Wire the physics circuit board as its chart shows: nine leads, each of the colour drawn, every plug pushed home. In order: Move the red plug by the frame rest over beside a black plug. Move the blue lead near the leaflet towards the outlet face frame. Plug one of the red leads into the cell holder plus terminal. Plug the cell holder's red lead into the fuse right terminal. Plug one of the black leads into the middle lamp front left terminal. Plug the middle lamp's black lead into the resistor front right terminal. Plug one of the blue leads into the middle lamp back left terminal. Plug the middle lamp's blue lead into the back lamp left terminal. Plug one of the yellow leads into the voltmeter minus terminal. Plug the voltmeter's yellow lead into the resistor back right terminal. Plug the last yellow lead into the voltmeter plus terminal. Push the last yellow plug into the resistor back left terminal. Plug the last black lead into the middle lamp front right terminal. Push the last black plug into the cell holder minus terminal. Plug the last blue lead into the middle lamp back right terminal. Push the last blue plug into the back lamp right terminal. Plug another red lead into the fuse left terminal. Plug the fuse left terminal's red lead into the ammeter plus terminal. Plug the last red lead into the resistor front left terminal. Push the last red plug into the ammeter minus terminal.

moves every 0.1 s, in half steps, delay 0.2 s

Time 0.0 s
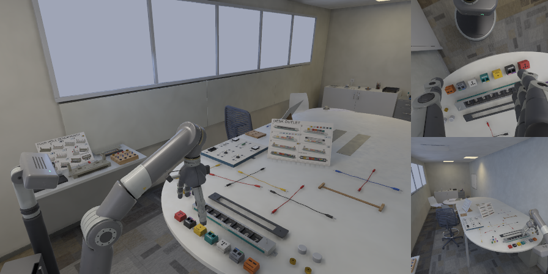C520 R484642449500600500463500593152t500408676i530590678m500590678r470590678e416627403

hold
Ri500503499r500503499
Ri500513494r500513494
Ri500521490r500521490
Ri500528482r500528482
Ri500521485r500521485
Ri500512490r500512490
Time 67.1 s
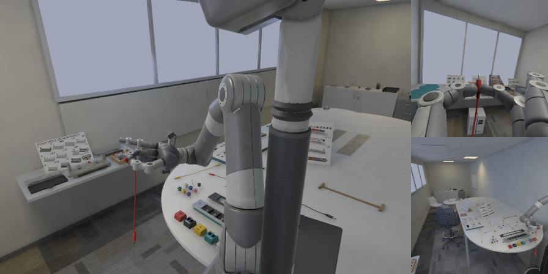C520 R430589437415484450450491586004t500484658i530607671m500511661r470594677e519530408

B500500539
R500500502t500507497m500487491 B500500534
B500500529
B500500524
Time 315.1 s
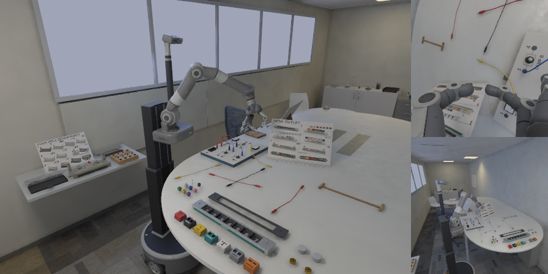C520 R589639662524586454419544540021t500477658i530624657m500521660r470623658e482541682

R506538476474462520500
R508540479474464520500
R508544479474466522500
R508548481474466522500
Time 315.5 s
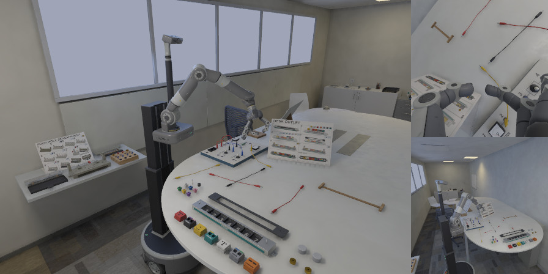C520 R591647656527580446406534504021t500477658i530624657m500521660r470623658e487544682

R506550478474466522500
R506554480476468524500
R506558480476470524500
R508564479476470522500
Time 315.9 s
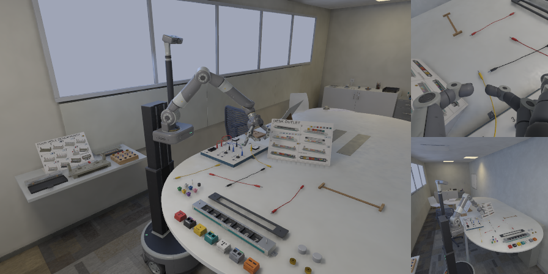C520 R593657650529573438405515473021t500477658i530624657m500521660r470623658e493549683

R508568477478474520500e540542500
R508572477485484513500e541546494
R506572476491494505500
R503554488498498502500
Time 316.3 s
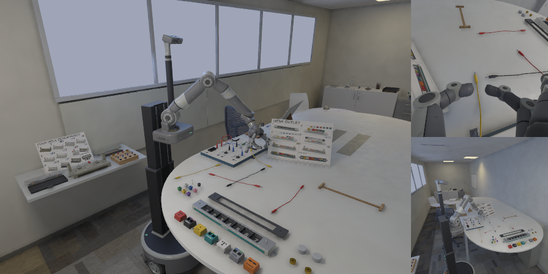C520 R595669646531567433412494453021t500477658i530624657m500521660r470623658e502557684

R500532498
R498514500
hold
hold
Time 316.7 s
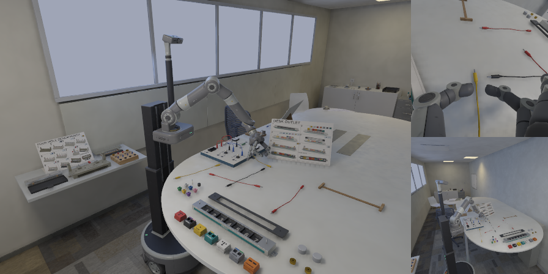C520 R596683643531565431415487449021t500477658i530624657m500521660r470623658e508565683

hold
hold
R505506490
R514514479
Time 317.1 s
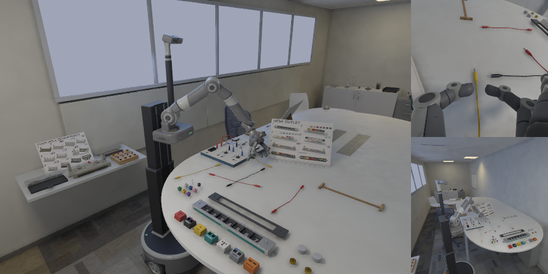C520 R596684642531565431415487449021t500477658i530624657m500521660r470623658e509565683

R519522470
R519526468
R519528470
R516530473500500498500
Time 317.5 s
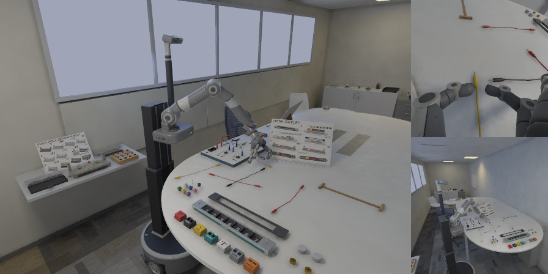C520 R599687637531565431415487449021t500477658i530624657m500521660r470623658e511569682

R509530485
R503526494
R500518500
R500510500t500505500m500496501
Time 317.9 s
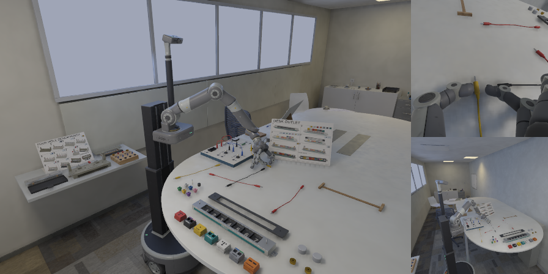C520 R602694633531565431415487450021t500477658i530624657m500521660r470623658e514575679

R500506500
Rt500505500m500495500
Rt500504500m500494500
Rt500503500m500494500
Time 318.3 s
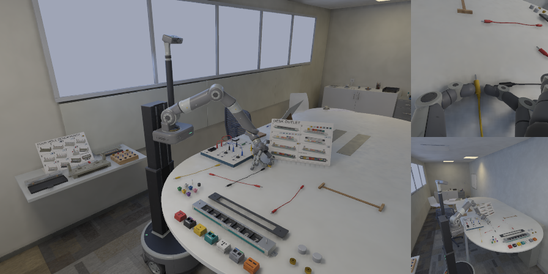C520 R602696633532565431415487449015t500480658i530624657m500518661r470624658e515577679

Rt500503500m500495500
Rt500504500m500494500
Rt500504499m500494499
Rt500500499m500499499
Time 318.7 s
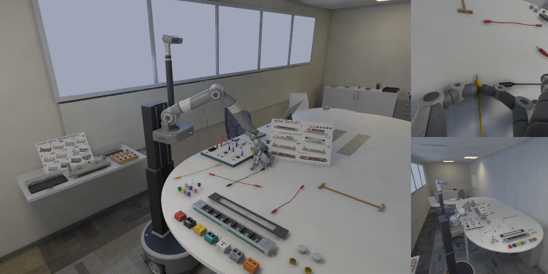C520 R602696633531565431415487449006t500483659i530624657m500512660r470623658e515577679

Rt500505496i500497503m500490494r500499501
Rt500511492i500494505m500482487r500496504
Rt500515490i500493506m500477484r500492507
Ri500492506r500490508
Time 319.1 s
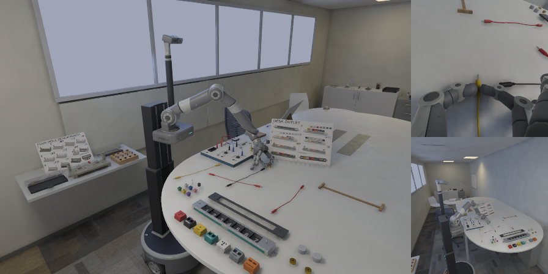C520 R602696633532565431415487449004t500484659i530623658m500511660r470623658e515577679

R500498500t500516490i500492506m500476484r500491507
R502494500i500492506r500491507
R502486500t500517489i500492505
R502480500i500492505r500492506
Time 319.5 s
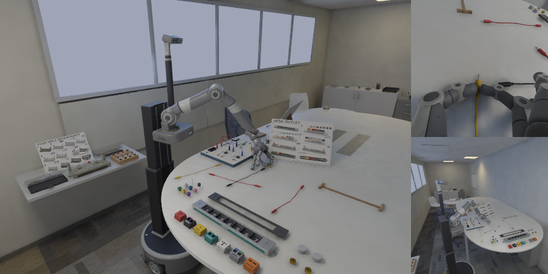C520 R602696633531565431415487450004t500484659i530614665m500511660r470619662e515577679

R500486500t500515490i500492505m500478486r500492505e493492491
Rt500512492i500492505m500483490r500492505
Rt500509494i500492505m500488494r500492505
R500498498i500491504r500492504
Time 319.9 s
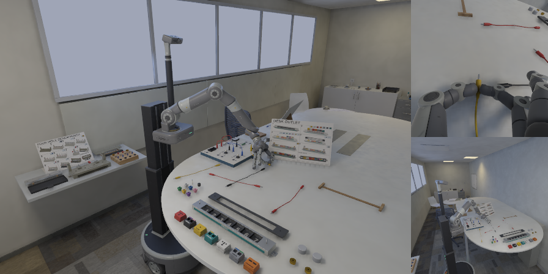C520 R602693633532565431415488449004t500484659i530605671m500511660r470609669e514575679

Ri500494503
hold
Ri500498501r500496502
Rr500495502
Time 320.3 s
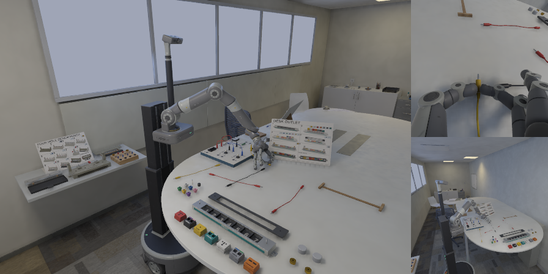C520 R602693633532565431415488449004t500484659i530596676m500511661r470600674e514575678

R500498500t500510494i500499500m500486492
R500490500500500498500t500511493m500483490
R500480500500500496500t500513492m500481488
R498464502500502496500t500511493m500484490r500498501
R494450503501502494500t500508494i500499500m500488493
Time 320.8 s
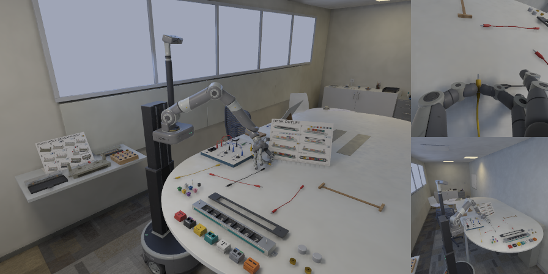C520 R602691633532565431415488449004t500484659i530594676m500511661r470595676e513574678

R491442507501504492500
R489440507503506490500
R487442509503508490500i500501500
R485444511503510492500
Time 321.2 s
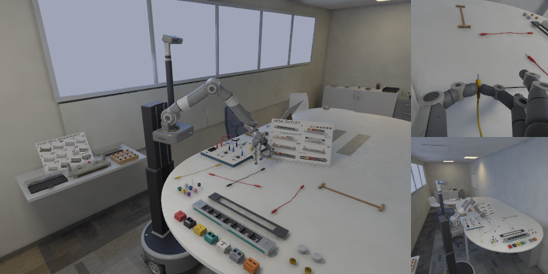C520 R601680634534563431413494451004t500484659i530593676m500511661r470594677e509567680

R482446517505510494500t500509494m500487492r500501500
R476448520505510494500t500509495m500488493
R472450520505512494500t500509494m500487492e470466503
R470454523507512495500t500511493m500485490
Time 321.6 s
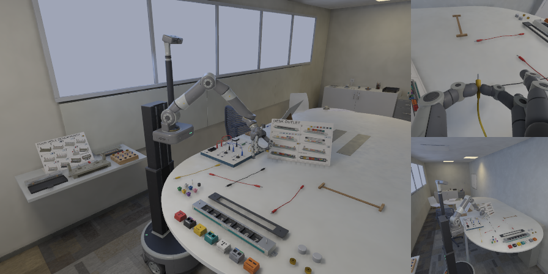C520 R597668637533563430410500457004t500484659i530594676m500511661r470594677e502558682

R468458525507512495500t500512492m500482489
R465460527507514495500t500514491m500480487
R465460529508514497500t500515490m500478485
R465462529508514497500t500516489m500476483
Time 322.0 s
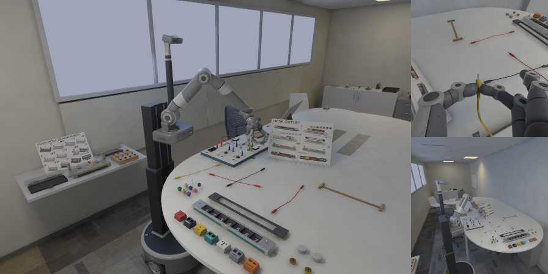C520 R590657642530565430406507466004t500484659i530594676m500511661r470595677e494550683

R463464529508516497500
R461466531510516497500
R459468530512518497500m500476484
R457472528516522499500
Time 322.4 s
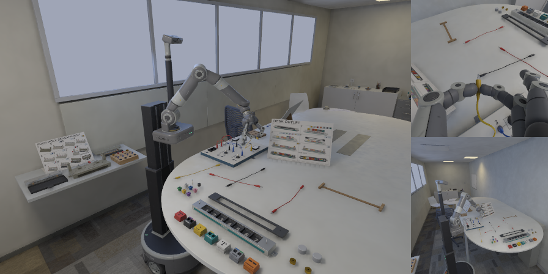C520 R582649649525569432403512477004t500484659i530594676m500511661r470595677e487543686

R459474530520528500500
R461476531524534502500
R459478530532544503500
R461480533538552501500
